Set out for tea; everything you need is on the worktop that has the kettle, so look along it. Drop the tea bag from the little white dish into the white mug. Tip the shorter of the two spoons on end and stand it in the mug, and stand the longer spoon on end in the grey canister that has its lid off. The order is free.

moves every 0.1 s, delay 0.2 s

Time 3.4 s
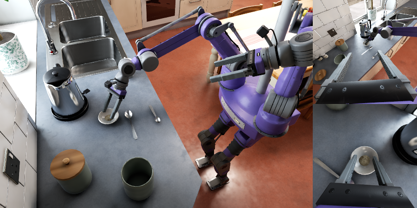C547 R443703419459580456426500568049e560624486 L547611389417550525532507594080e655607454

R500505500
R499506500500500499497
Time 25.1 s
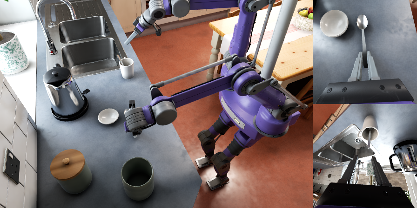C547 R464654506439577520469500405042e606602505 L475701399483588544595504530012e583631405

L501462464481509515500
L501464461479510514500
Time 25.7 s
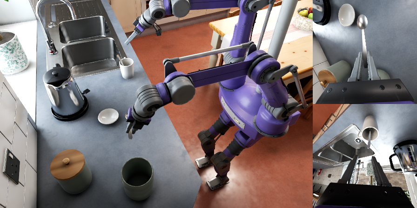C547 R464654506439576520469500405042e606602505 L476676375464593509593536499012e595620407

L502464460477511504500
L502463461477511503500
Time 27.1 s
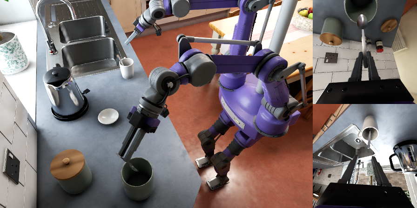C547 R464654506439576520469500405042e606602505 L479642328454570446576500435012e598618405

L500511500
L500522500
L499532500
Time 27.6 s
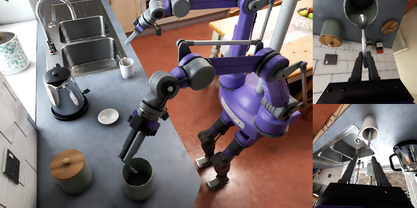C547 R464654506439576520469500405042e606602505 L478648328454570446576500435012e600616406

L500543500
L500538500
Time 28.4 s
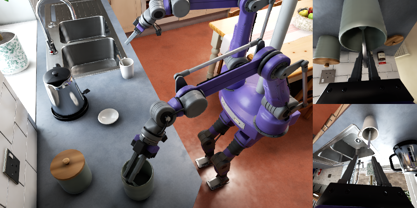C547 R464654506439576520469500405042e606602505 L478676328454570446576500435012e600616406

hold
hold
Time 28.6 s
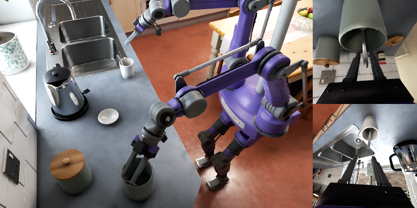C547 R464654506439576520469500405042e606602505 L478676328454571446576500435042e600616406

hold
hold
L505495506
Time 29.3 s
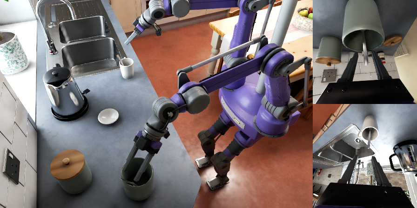C547 R464654506439576520469500405042e606602505 L483671333455572447576500435042e606612409

L533466516506500496500
L535468514503500498500
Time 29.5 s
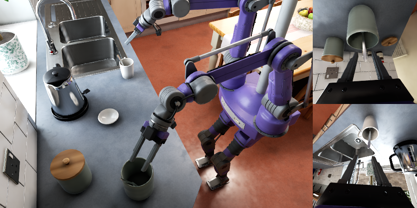C547 R464654506439576520469500405042e606602505 L490663338456574449576500435042e612609412

L536471514499500501500
L532476513495499503500
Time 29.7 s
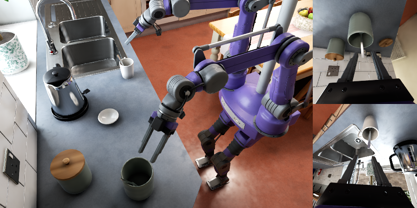C547 R464654506439576520469500405042e606602505 L498656341457577452576501435042e619606415

L525483510494500504500
L513492505496500503500
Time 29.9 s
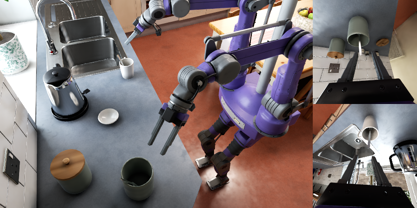C547 R464654506439576520469500405042e606602505 L505651344456574449576500435042e627603419

L504498500
hold
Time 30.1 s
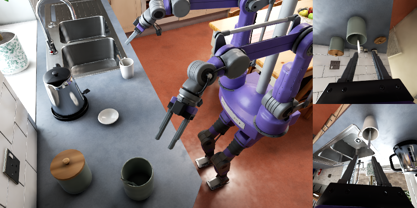C547 R464654506439576520469500405042e606602505 L509648346454571447576500435042e632602421

hold
hold
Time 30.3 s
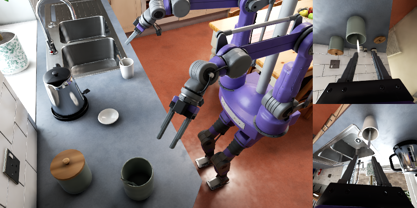C547 R464654506439576520469500405042e606602505 L509648346454571446576500435042e632602421

hold
hold
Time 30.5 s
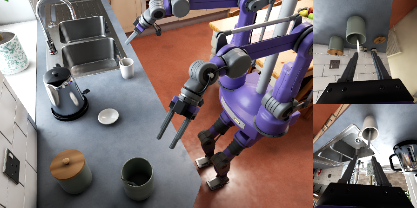C547 R464654506439576520469500405042e606602505 L509648346454571446576500435042e632602421

hold
hold
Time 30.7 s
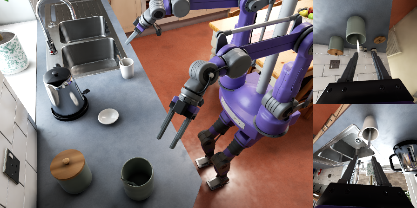C547 R464654506439576520469500405042e606602505 L509648346454571446576500435042e632602421

hold
hold
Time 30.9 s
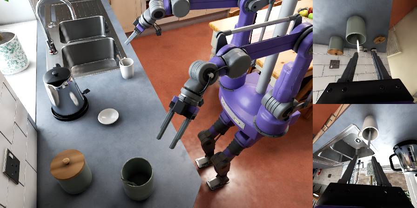C547 R464654506439576520469500405042e606602505 L509648346454571446576500435042e632602421

hold
hold
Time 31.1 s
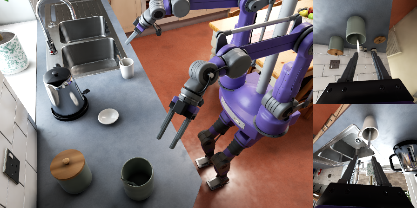C547 R464654506439576520469500405042e606602505 L509648346454571446576500435042e632602421

hold
hold
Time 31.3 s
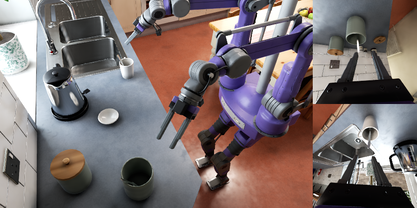C547 R464654506439576520469500405042e606602505 L509648346454571446576500435042e632602421

done
